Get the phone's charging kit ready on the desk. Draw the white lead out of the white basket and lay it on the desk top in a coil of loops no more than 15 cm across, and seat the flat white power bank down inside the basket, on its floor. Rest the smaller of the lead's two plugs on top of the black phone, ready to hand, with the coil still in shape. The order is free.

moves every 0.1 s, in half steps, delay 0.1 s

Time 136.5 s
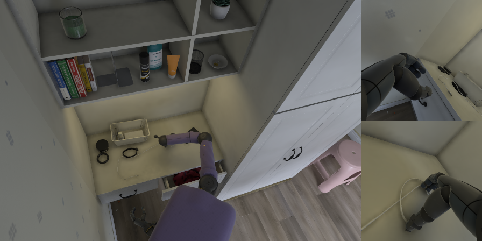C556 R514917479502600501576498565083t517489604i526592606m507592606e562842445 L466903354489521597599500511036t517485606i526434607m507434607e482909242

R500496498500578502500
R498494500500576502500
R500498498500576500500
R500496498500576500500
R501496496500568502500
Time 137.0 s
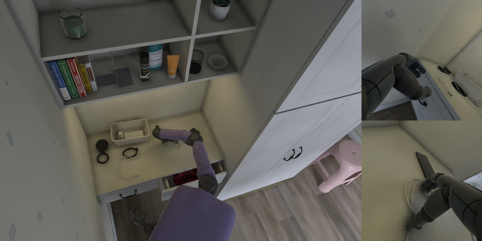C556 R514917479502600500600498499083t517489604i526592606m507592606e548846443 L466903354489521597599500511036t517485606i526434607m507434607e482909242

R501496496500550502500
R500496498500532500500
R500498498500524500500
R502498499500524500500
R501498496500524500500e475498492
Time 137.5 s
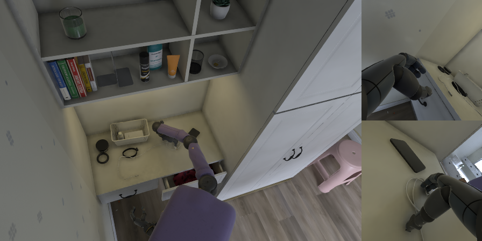C556 R514917479502600499592498461083t517489604i526592606m507592606e543849442 L466903354489521597599500511036t517485606i526434607m507434607e482909242

R501496496500524500500e471484493
R501494496500522500500e467476492
R500494498502520500500e467480492
R500494498501518502500e469486490
R500494498500516502500
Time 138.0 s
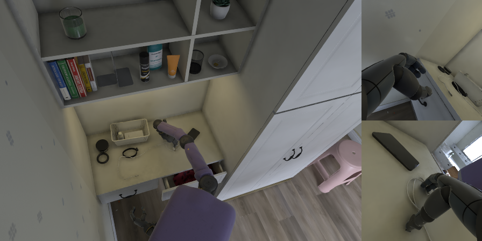C556 R514917479502600499582498443083t517489604i526592606m507592606e536844440 L466903354489521597599500511036t517485606i526434607m507434607e482909242

R500494498500510500500
hold
hold
hold
hold
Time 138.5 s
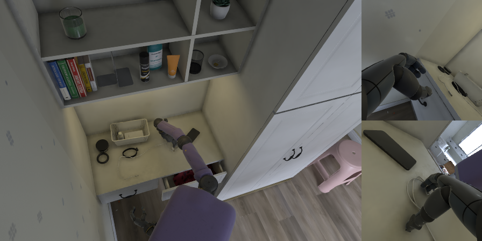C556 R514917479502600499578498438083t517489604i526592606m507592606e534844439 L466903354489521597599500511036t517485606i526434607m507434607e482909242

R503496495e494494499
Re495492497
hold
R503496497
hold
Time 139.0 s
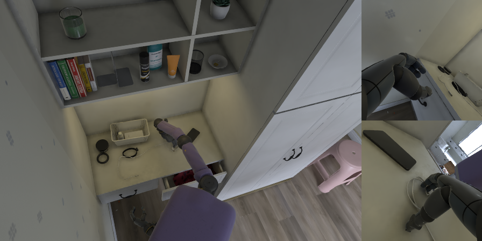C556 R514917479502600499579498438083t517489604i526592606m507592606e534843439 L466903354489521597599500511036t517485606i526434607m507434607e482909242

hold
hold
R501492494t500517502i500488500m500488500
R501486494
R501478496t500515501i500488500m500488500e497480497
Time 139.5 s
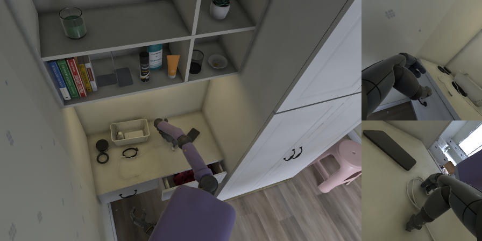C556 R514917479502600499579498438075t517496606i526587607m507587607e535842440 L466903354489521597599500511036t517485606i526434607m507434607e482909242

R503472497t500510500i500489500m500489500e494474499
R500464498t500511500i500488500m500488500e496476499
R502462499500498500500t500506500i500488500m500488500
R503470495500478500500t500505500i500495500m500495500
R504482493500456500500i500495500m500495500e525470508
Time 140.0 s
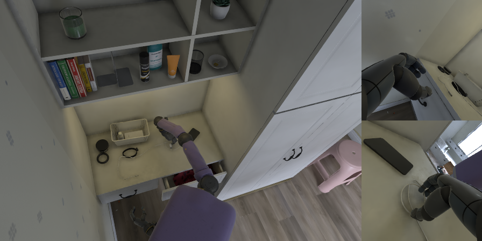C556 R514909479502600499580498440041t517513606i526569607m507569607e536834440 L466903354489521597599500511036t517485606i526434607m507434607e482909242

R501482494502432500500t500503499i500497499m500499499e536470513
R501478496502412500500t500499500i500498500m500498500e546466513
R497480495500400500500t500503499i500496499m500498499e556480514
R495490497500394498500t501509499i500493499m500496500e568506515
R492494498502390499500t500501500i500500501m500500501e577524515
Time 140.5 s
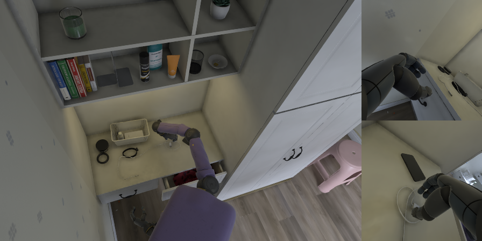C556 R514905478501600499599499510034t517515605i526565606m507565606e551828444 L466903354489521597599500511036t517485606i526434607m507434607e482909242

R492496500502388499500i500502500m500502500e584530510
R489496502502386499500i500503500m500503500e581528505
R489496502502386499500t500497500i500501500m500501500
R490496500502386500500
R492496498502386500500t500499500
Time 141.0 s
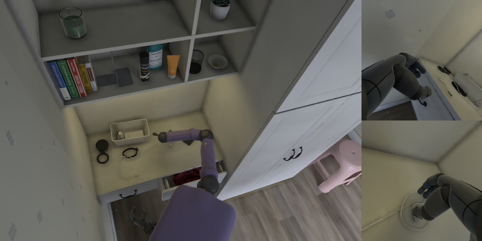C556 R511905479501600501541499591035t517515606i526566606m507566606e575834445 L466903354489521597599500511036t517485606i526434607m507434607e482909242

R494496499502390499500
R497498497502398499500
R499498498502406500500
R500498498502420500500
R502496499502434500500
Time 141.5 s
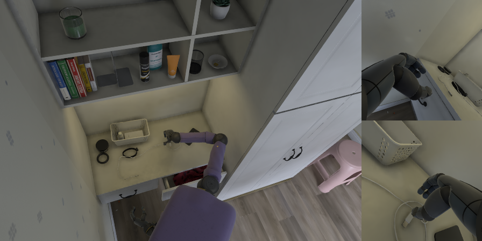C556 R509905479499600501450499587035t517515606i526566607m507566607e593838440 L466903354489521597599500511036t517485606i526434607m507434607e482909242

R503496497500442498500
R505496497500444498500
R505496497500446500500
R507498496502448500500
R507498496502448499500
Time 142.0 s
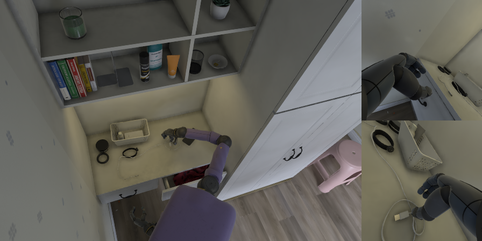C556 R510905479499600500413499550035t517515606i526566607m507566607e596838439 L466903354489521597599500511036t517485606i526434607m507434607e482909242

R507496498502448499500
R505496495500448500500
R508498494500444500500
R510498494502442499500
R510496494502442500500
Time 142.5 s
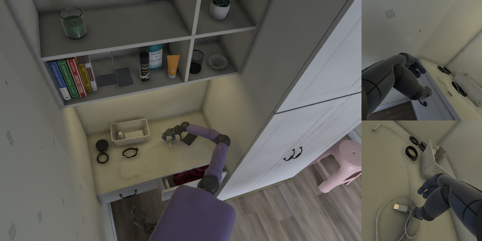C556 R512905478499600500400499503035t517515606i526566607m507566607e592837441 L466903354489521597599500511036t517485606i526434607m507434607e482909242

R510494494500434500500
R514494493502420499500
R516496492502408499500e430512516
R519498490502396499500e411514517
R521500489500388498500
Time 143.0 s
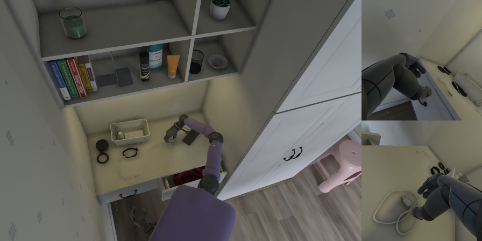C556 R515905477499600499423499437035t517515606i526566607m507566607e576839445 L466903354489521597599500511036t517485606i526434607m507434607e482909242

R518496492502386499500
R519500490503384497500
R516504492503384497500
R514506493503388497500e435500496
R510504494500408498500e456490495
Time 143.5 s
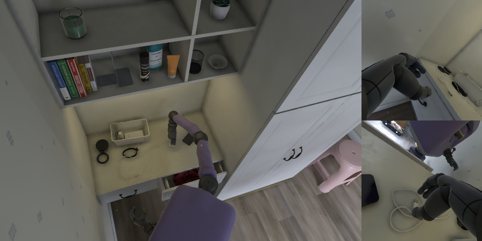C556 R520906476500600498516499401035t517515606i526566607m507566607e555841445 L466903354489521597599500511036t517485606i526434607m507434607e482909242

R505500497500434498500
R503498497502464499500
R503498497
hold
R500496498500500500500
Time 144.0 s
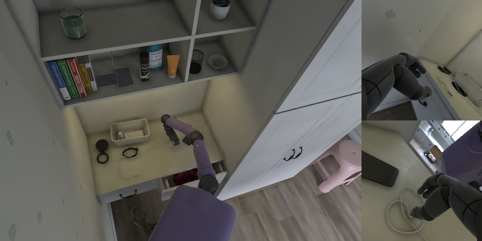C556 R521907476501600499555499416035t517515606i526566607m507566607e553840445 L466903354489521597599500511036t517485606i526434607m507434607e482909242

hold
hold
hold
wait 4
R498500501505492505500t500503500i500498500m500499500
R492504506510484511500t501511498i500493498m500496499
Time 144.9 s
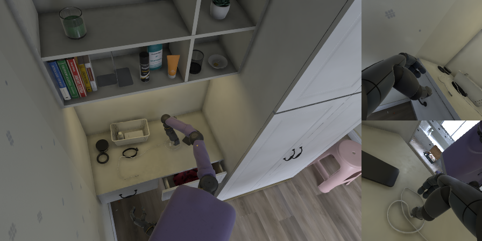C556 R521907476501600499555499417035t517515606i526565607m507565607e553840445 L466903354489521597599500511036t517485606i526434607m507434607e482909242

R489508512517476514500t500504500i500497500m500498500
R488510514520470517500t501512498i500491498m500495499
R486512515522468520500t500501500i500498500m500499500
R488512514520470517500t500508498i500493498m500497499
R492512508514480512500t499494501i500502501m500502501
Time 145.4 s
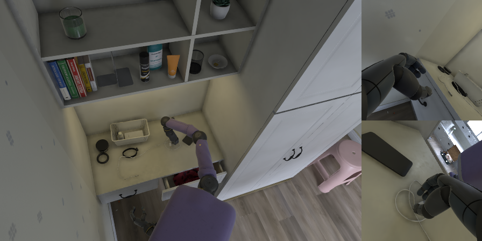C556 R517911480484598513572521434019t518525604i526559606m507559606e560838446 L466903354489521597599500511036t517485606i526434607m507434607e482909242

R497512503
R500512500
R500512498t500497501
R501508496
R501504496
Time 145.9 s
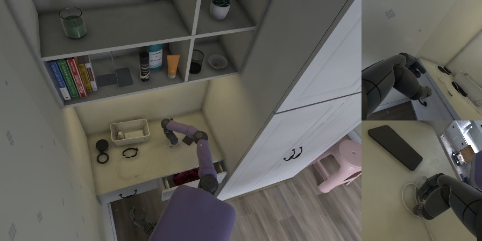C556 R516915481480597516575526440026t517519606i526561607m507561607e559839445 L466903354489521597599500511036t517485606i526434607m507434607e482909242

hold
hold
hold
R504500493502504500500
R505500487502508500500
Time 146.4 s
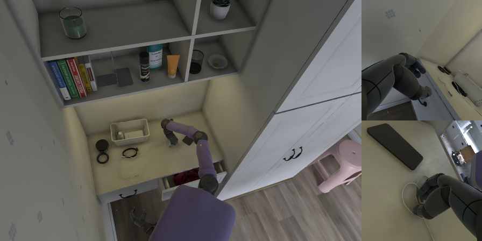C556 R516915481480597516575526439026t517519606i526561606m507561606e560839446 L466903354489521597599500511036t517485606i526434607m507434607e482909242

R509500482500514500500
R512500476498518500500i500503501
R514500475497520497500
R514502475495520495500i500504501e502496500
R512502476488520491500
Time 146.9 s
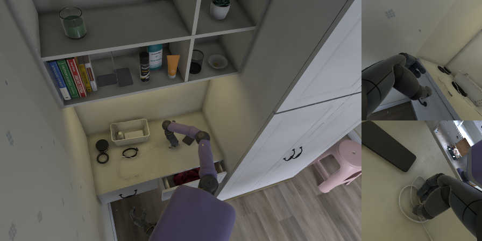C556 R518916477484597518566524429024t517519606i526559606m507559606e563839446 L466903354489521597599500511036t517485606i526434607m507434607e482909242

R511504480482518487500
R508506485479516485500i500506502
R507504489479516485500
R504504493481512485500i500507502
R503504495486506490500i500507502
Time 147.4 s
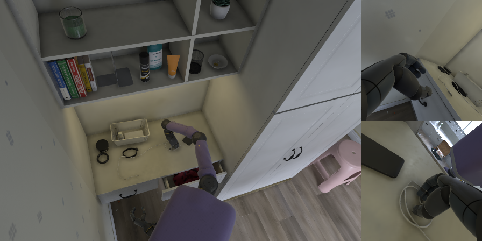C556 R520917474497600504556505418024t517519606i526559606m507559606e553842445 L466903354489521597599500511036t517485606i526434607m507434607e482909242

Ri500508502
hold
Ri500508502
R503502495i500508502
R503502495499504498500t500495500i500514501m500506500
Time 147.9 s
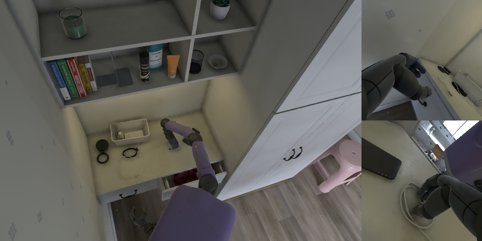C556 R520917473500600499555499417025t517519606i526560606m507560606e551844444 L466903354489521597599500511036t517485606i526434607m507434607e482909242

R501504494499518498500t500483500i500528499m500517501
R499506496498536500500t500475500i500543495m500527501
R497506495500556502500t501472498i500545492m500522500
R495506497500570502500t502475495i500538489m500514499
R496502499500576500500t502480493i500527489m500503500
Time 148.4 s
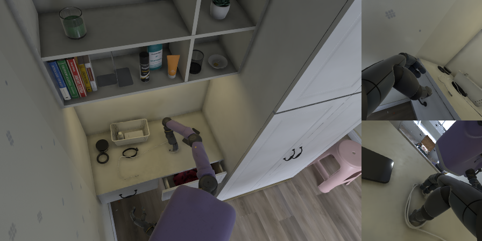C556 R520917473501600498528498404081t516496606i526593606m507593606e553846444 L466903353489521597599500511036t517485606i526434607m507434607e482909242

R494500499498578500500t502484493e536498503
R497500497498580501500t501484493i500519491m500494502
R495500497500580502500t502485493i500518492
R495500497500578502500i500517493m500492503
R494500499500578502500t501486493i500517493m500492503
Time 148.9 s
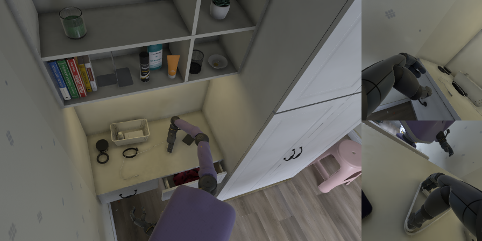C556 R518918473500600498459498409083t519490604i526596605m507596605e568844445 L466903354489521597599500511036t517485606i526434607m507434607e482909242

R494500501500580502500t500486493i500517493m500491502e567482494
R492500500500580502500i500516493m500491502
R492500498500580502500t499487494i500516493m500491502
R492500498500578500500t498488494m500491502
R494500501500574500500i500516493m500491502
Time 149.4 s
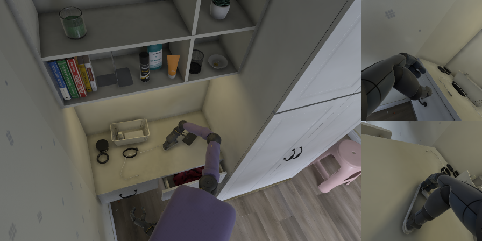C556 R516918473498600498409498458083t519487603i526594606m507594606e585840443 L466903354489521597599500511036t517485606i526434607m507434607e482909242

R492500500500568502500t500489495i500516494m500491502
R494500501502560500500t499490495m500491502
R496500499500550500500m500491502
R496500499500544500500t500491496i500517494
R498500500500544500500t500492496
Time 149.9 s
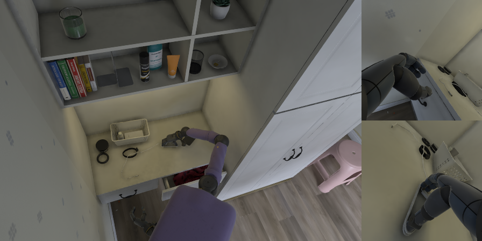C556 R513918473498600499401498510083t519485603i526592607m507592607e593839440 L466903354489521597599500511036t517485606i526434607m507434607e482909242

R498500500500542500500t501493496
R499500498500540500500t500493496
R499500498500538500500t500494497
R498498500500538500500t500495497
R500498500498542500500t501495497
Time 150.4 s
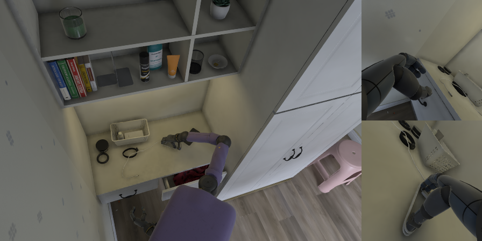C556 R512918473498600501410498544083t519486603i526592607m507592607e595838439 L466903354489521597599500511036t517485606i526434607m507434607e482909242

R500498500498546500500t501495497
R498498500500548500500t501495497i500516493m500491501
R498498500500556500500t500496497
R498498500500568500500t499494497
R498498501500574500500i500516494
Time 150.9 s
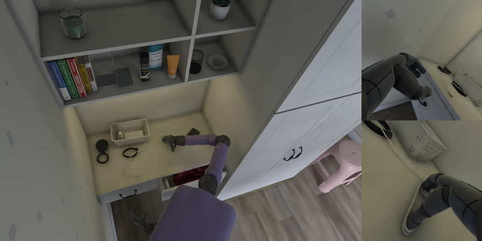C556 R512918474499600501439498580083t520486602i526593606m507593606e592839441 L466903354489521597599500511036t517485606i526434607m507434607e482909242

R498498501500576502500
R496498501500578502500t499495497i500515494m500490501e440504518
R498498500500578500500t499496498m500490502
R500496502500578500500t499497498
R500498500498578500500t499498498i500515495m500490502
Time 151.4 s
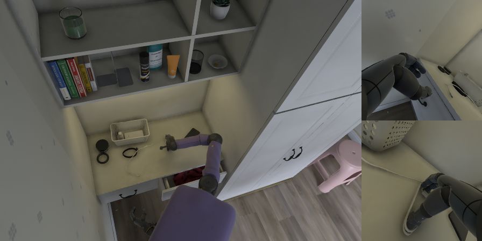C556 R511918475499600503505497600083t519486602i526593606m507593606e577841444 L466903354489521597599500511036t517485606i526434607m507434607e482909242

R500498500498576500500
R500498498500576502500
R500498498500576502500m500489502e436506501
R502498499498576500500i500514495
R502498499498578500500t499497499i500513495m500488502
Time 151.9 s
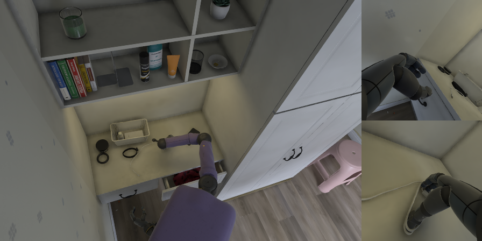C556 R510918475501600502569498573083t518487601i526593606m507593606e561843445 L466903354489521597599500511036t517485606i526434607m507434607e482909242

R504498499500578502500
R507498498500576502500
R511498498500576502500m500487502
R513498499500576502500t499498498i500513495e461510492
R513498499500576502500i500512496
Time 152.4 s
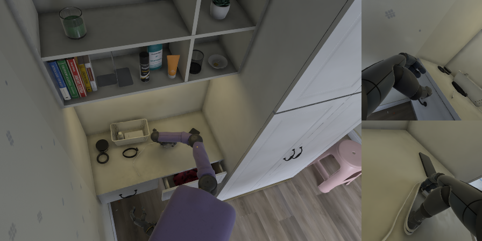C556 R512918475503600501599497510083t518487602i526593606m507593606e550847444 L466903354489521597599500511036t517485606i526434607m507434607e482909242

R509498498500560502500
R506500499500534502500m500487502
R504498499500516502500
R503498497500510502500t501498499
R502500499501508502500m500487502
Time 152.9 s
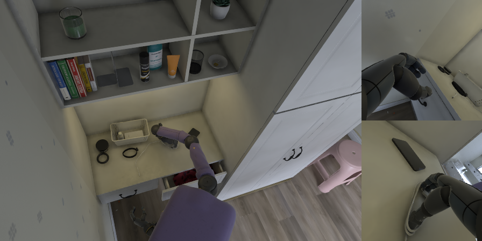C556 R514918476503600499596497471083t517487601i526592606m507592606e546849442 L466903354489521597599500511036t517485606i526434607m507434607e482909242

R500500498501508502500t502498499i500512496
R495498495501506502500e497522495
R497498495500506502500e502540492
R506500499500508502500t501498499e506542491
Re503524495
